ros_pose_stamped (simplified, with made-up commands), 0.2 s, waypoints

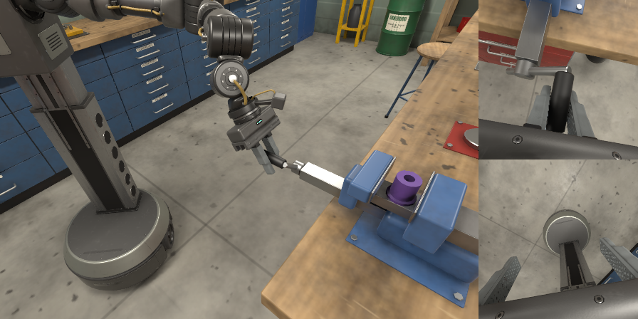R 386 15 1297, 0 0 -100, 0 -100 0, 110. L 460 762 982, 35 40 -85, 71 -71 -4, 22. Camera 896 681 1390, -75 1 -66, 7 100 -6
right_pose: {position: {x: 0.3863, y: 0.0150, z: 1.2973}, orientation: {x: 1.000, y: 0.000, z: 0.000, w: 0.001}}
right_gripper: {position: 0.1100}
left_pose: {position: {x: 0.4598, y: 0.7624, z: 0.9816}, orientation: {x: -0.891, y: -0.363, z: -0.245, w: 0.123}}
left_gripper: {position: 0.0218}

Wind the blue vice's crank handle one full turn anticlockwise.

right_pose: {position: {x: 0.3865, y: 0.0131, z: 1.2972}, orientation: {x: 1.000, y: 0.000, z: 0.000, w: 0.000}}
left_pose: {position: {x: 0.4608, y: 0.7631, z: 0.9876}, orientation: {x: -0.888, y: -0.367, z: -0.246, w: 0.126}}
left_gripper: {position: 0.0378}
